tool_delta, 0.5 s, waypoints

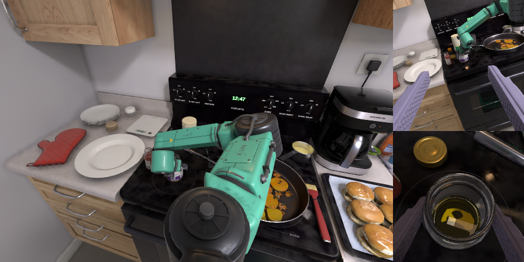R -89 558 549, 5 76 65, 100 -1 -7, 80. L -379 215 -112, 41 18 89, 88 15 -44, 80. Camera 1512, 0 56 83, 100 0 0

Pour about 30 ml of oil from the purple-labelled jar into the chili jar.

R500500499500500500479 L500500499
